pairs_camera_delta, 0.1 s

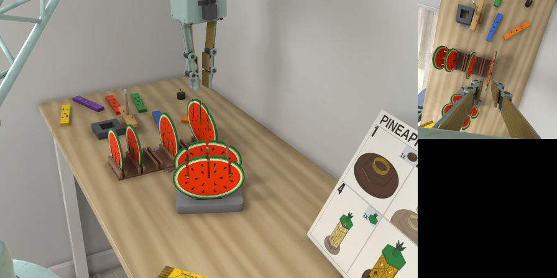R -21 -158 1462, 2 90 44, 84 -25 48, 26. Base. Camera 737, -2 -89 -45

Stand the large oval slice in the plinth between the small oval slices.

position x=-1 y=+10 z=+29 rotation rx=+0.6 ry=+5.5 rz=+2.5 | base forward=+0 left=+0 turn_left=+0.0
